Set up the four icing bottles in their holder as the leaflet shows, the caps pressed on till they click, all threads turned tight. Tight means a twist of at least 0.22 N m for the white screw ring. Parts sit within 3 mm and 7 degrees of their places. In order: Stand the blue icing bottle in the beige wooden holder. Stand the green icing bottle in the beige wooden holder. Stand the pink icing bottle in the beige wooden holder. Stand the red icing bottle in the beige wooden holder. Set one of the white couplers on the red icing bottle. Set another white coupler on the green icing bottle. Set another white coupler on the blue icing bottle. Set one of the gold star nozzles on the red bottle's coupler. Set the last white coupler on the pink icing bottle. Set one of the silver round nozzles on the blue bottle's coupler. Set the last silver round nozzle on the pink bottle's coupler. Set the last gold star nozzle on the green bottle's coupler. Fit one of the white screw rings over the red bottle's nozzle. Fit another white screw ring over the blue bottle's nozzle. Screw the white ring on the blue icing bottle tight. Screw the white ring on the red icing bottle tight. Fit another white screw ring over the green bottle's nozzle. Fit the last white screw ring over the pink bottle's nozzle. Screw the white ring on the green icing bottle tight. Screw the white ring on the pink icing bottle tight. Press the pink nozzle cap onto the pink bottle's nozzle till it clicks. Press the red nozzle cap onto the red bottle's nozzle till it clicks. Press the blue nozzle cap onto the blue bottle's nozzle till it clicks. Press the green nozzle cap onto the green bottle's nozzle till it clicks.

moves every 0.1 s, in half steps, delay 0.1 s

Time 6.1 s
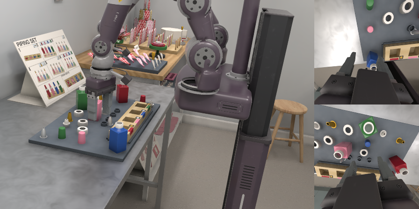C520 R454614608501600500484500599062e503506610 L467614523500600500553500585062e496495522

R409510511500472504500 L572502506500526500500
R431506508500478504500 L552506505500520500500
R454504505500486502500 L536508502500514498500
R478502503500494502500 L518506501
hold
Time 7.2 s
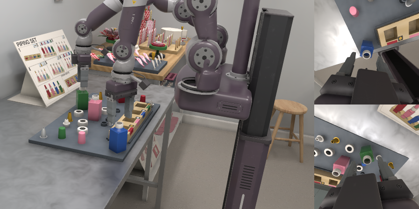C520 R435616610500600500465500594062e492521611 L482616524500600500568500573062e502492523

hold
hold
hold
R502524502502498500500 L502524500500498500500
R502548504 L502550500500494500500
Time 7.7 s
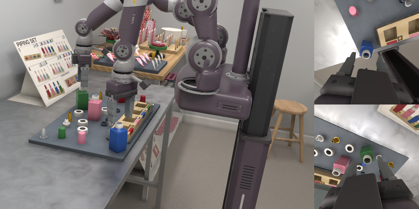C520 R435616610500600500465500594062e493520611 L482616524500600500568500573062e502492523

R502558504500500500500 L502560500
R500552502 L500554500
R502534500 L502536500
R504518500500500502478e496510500 L504518500500500502478e496520500
L504504500e506506500
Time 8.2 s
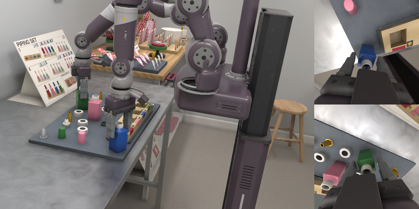C520 R435629611500600500464500593062e489529611 L482630524501600500566500575059e491503524

Re498500500 Le510502501
hold
hold
hold
hold
hold
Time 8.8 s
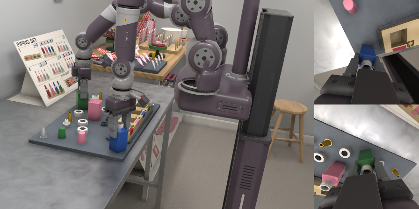C520 R435629611500600500464500593043e489529611 L482630524500600500566500575043e493504524

R502476500 L502476502
R502452500 L502454504
R510424503500504500500 L505430516500494500500
R525410509500510498500 L510422537500488500500
R555418523500520500500 L514442571500482500500
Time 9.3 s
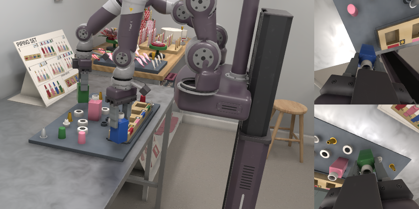C520 R436619611500600500466500594043e492522611 L482619526500600500564500577043e499497524

R586440537500528500500 L520474603500478500500
R605460546500530498500 L521494621500476500500
R611470551500530498500 L523502624502476498500
R613474551500530498500 L523504624502476498500
R615474547500530498500 L525504622502476500500
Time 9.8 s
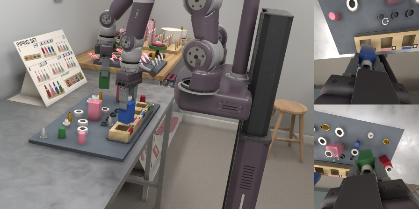C520 R459606621499600500490500599043e507501616 L486615554500600499547501588043e508493540

R613474547500532498500 L523502620504476500500
R612476545500530498500 L523504618504476500500
R602478540500528498500 L520506609502478500500
R586480535500524496500 L517508591502482500500
R565486526500518496500 L512510567502486500500
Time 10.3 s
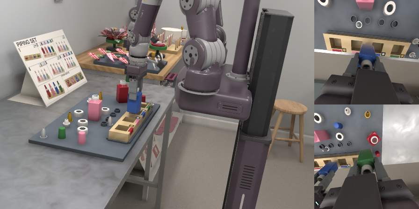C520 R486600633499600500516500599043e525488622 L491616584500600499528501596043e512497557

R543490515500510498500 L509510545502490500500
R522494505 L505506520502494500500
R508496500500502500500
hold
hold
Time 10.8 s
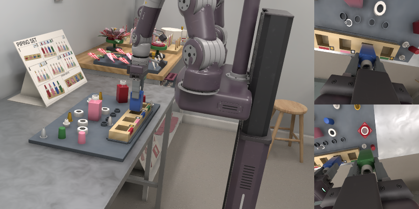C520 R494599637500600500523501597043e532485624 L493618592500600500522500597043e513501564

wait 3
R502496496 L502498496
hold
hold
R502498498
hold
L502500498
L502506498
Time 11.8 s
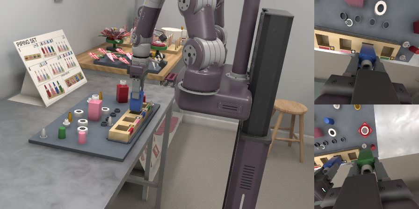C520 R494599636500600500523501597043e532485624 L493618592500600500522500597043e513501564

L502514498
L500526498
L500532498
L502532498
L502524498
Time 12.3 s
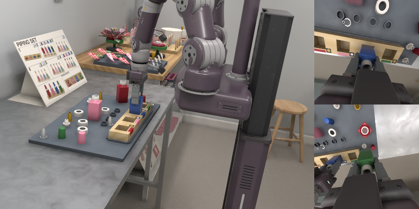C520 R494599636500600500523500597043e532485624 L493625592500600500522500597043e511505566

L502516498
L502508498
hold
hold
hold
R502498498502500500500 L502498498500500500519
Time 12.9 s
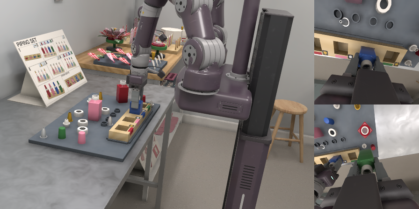C520 R494599636500600500523501597043e532485624 L493628592500600500522500597043e510508568

hold
L500496498
R500498496 L500492498
R503504488 L502478498
R505512480 L500458496
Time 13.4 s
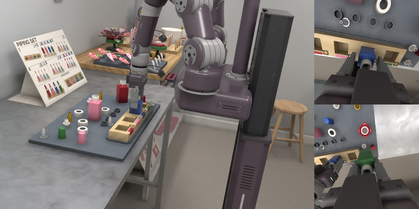C520 R494599636500600500523500597043e532485623 L493627592500600500522500597062e510508568

R508520468 L490432495500498500500
R509528456 L476420495500496500500
R509534450 L441444489500494500500
R509538448 L405478484500492500500
R509542446 L383504481498490500500
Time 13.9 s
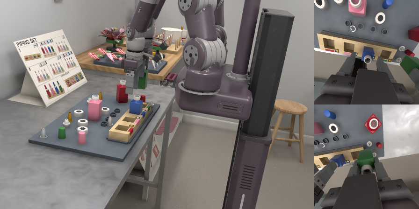C520 R496607626500600501523499597043e528488620 L484612590500600500519500598062e511498560

R509540448 L381514481500490500500
R509534452 L393514480500492502500
R510528459 L411512483500492502500
R508520470 L437508488
R505512480 L456506491500496502500
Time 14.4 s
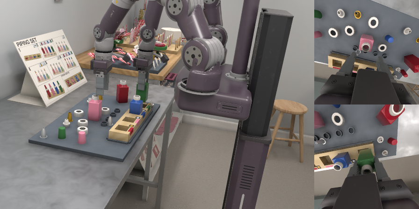C520 R497617615500600501523499597043e520493614 L457615586501600500511500599062e496507558

R503504490 L476502495
hold
hold
hold
R502498498
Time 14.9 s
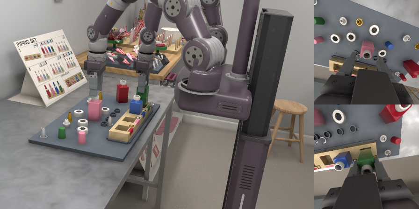C520 R498618613500600500523500597043e518495612 L452616585500600500510500599062e492509557

L502502500
R502504498 L502524500
R502510498 L502548498
R500520498 L500556498
R500528498 L500552500
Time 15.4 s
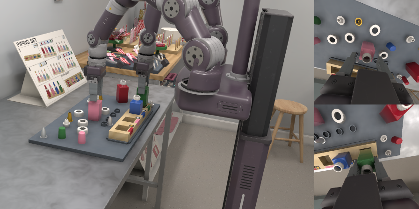C520 R498620613500600500523500597043e517496612 L452623585500600500510500599062e490513558

R500530498500500500500 L502536500
R504530498 L502518500500500502478
R504522500 L502504498
R502512500
R502504498
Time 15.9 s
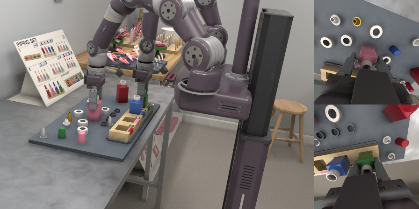C520 R497628613500600500523500597043e511502612 L452630585500600500510500599062e488518560

R502500498
hold
hold
hold
L502498500500500500496
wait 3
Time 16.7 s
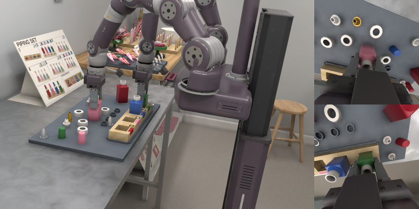C520 R497629613500600500523500597043e511503612 L452629585500600500510500599043e488518560

hold
hold
L502496500
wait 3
R502498500500500500519
R502496500
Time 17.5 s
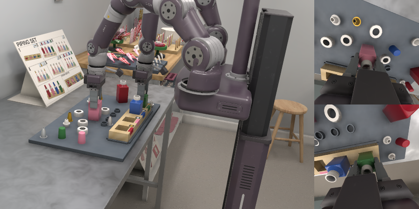C520 R497629613500600500523500597048e511503612 L452629585500600500510500599043e488518560

L502498500
R502492498 L502496500
R502478498 L502480500
R502458500 L504460498
R498432504500494500500 L516440493500502500500
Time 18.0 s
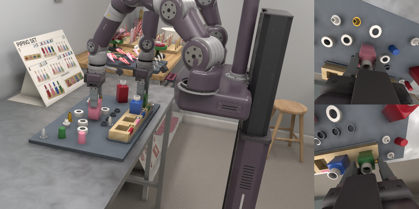C520 R498625613500600500523500597062e512501612 L452627585500600500510500599043e489517560

R493418512500484500500 L535432486500504500500
R470436540500468500500 L564450474500508500500
R446468571500452500500 L586478463500510498500
R431500590500446498500 L597498458500510498500
R428516596502448500500 L597504460498508498500
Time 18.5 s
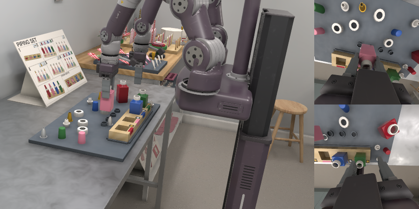C520 R490611623500600499497501600062e521492617 L467616579499600501516500599043e498504555

R437520586502454500500 L590504463498508498500
R448516573502460502500 L580502467500506498500
R463512554502472502500 L560502473500504498500
R476508537502480502500 L539502482500504500500
R487504517 L521500489
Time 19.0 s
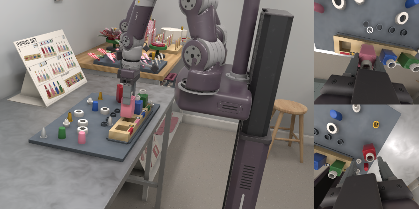C520 R476615642500600499463501593062e512500629 L486618572500600500522500598043e508498552

R496502506
R500500500502500500500
hold
R502498498
R502502498
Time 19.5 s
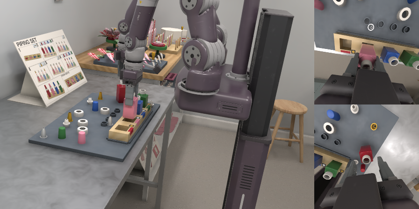C520 R474616644500600500460500592062e511501631 L488618571500600500522500597043e509497552

R502524498500502500500 L502504500
R502546498500504500500 L502510500
R502556498 L502520500
R502552498 L502530498
R502536498 L502534498
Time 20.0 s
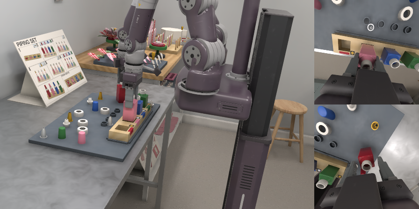C520 R475626643501600500462500592062e507507632 L488621571500600500522500597043e508499553

R502518498500502502478 L502532498500500500500
R502504498 L502522498
R502498498 L502512498
L502504498
hold
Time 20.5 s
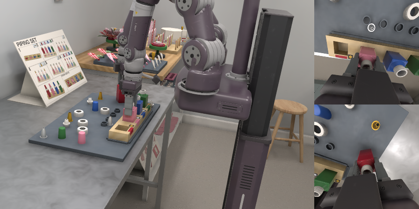C520 R474630644500600500462500593043e505511633 L488628571500600500522500597043e504505557

R502496498500500500496
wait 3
L500498498500500500519
L500496498
L502494498
R500494498
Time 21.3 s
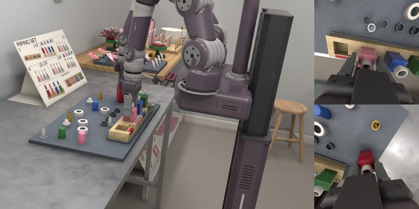C520 R474630643500600500462500593043e505510633 L488628571500600500522500597062e504505557

R500476498 L502500498
R502452494 L502498498
R504428474502506500500 L502480498
R505418448502510500500 L502454498
R509430414500514500500 L500426494
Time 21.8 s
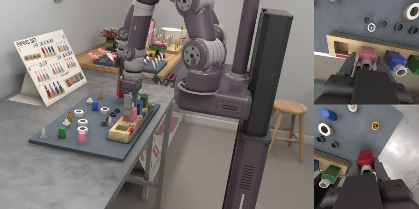C520 R475621642500600500464500593043e509504630 L488626571500600500522500597062e505503556

R513450387498518498500 L497408486
R511462372498520498500 L485414455
R512466370498520500500 L470432422
R512468370498520500500 L460458397
R512466370498520500500 L455476385
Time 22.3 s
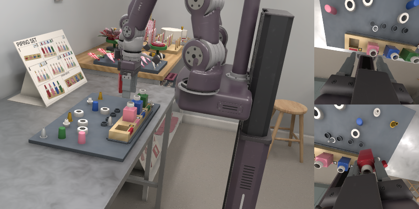C520 R477608614500600501479499598043e517494613 L485607563500600501522499597062e514490542

R514466371498520500500 L453484381
R513468373498520500500 L455486381498500500500
R514468371498520500500 L455486379
R512466368498520500500 L457486381
R512468370498520500500 L460486394
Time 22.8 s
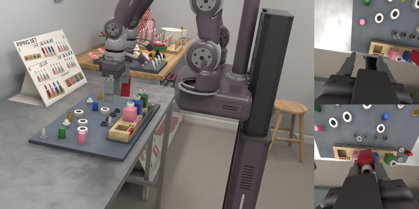C520 R480600580500600501497499600043e523491597 L473602532501600501523498597062e511487526

R513478375498520500500 L465490408
R512520399498522500500 L476492432
R508566428498524502500 L485494455
R506590462498520502500 L491496477
R505588488498512502500
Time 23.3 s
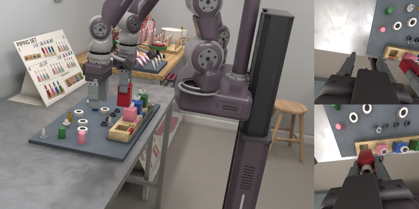C520 R483602552500600501517499599043e523497581 L465599511500600501522499597062e508488517

R504570502498506500500
R504548502498504500500
R502524500
hold
hold
